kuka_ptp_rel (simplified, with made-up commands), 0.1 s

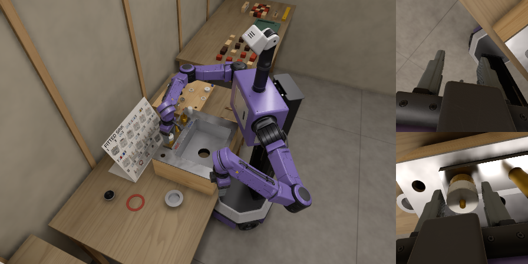R joints 88 16 96 84 49 116 -117, 513 -3 231, 0 0 -100, -57 -82 0, 58. L joints 153 101 53 128 -14 -156 100, 340 399 327, 0 0 -100, 0 -100 0, 51. Torso joints 764. Base. Camera 540 917 1323, -13 -64 -76, -98 20 0

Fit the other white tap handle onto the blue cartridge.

R: PTP_REL {A1 0.93, A2 0.12, A3 0.16, A4 0.02, A5 0.44, A6 0.76, A7 -0.45}
L: PTP_REL {A1 0.03, A2 -0.02, A3 -0.06, A4 -0.01, A5 -0.05, A6 0.06, A7 -0.04}
